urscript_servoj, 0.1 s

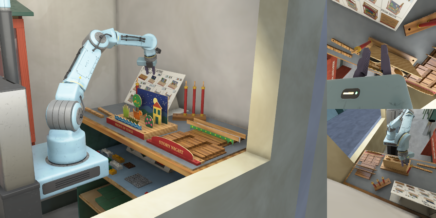R joints -42 50 -49 61 32 72 121, 719 266 277, 37 24 -90, 56 -83 1, 26. Torso joints 587. Camera -467 -1150 603, 64 71 -28, 75 -67 1
servoj([-0.7330, 0.8709, -0.8593, 1.0723, 0.5614, 1.2510, 2.1102])
rq_move(163)
set_torso([0.587])

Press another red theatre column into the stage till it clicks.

servoj([-0.6516, 0.8978, -0.8562, 1.0431, 0.6008, 1.2245, 2.1160])
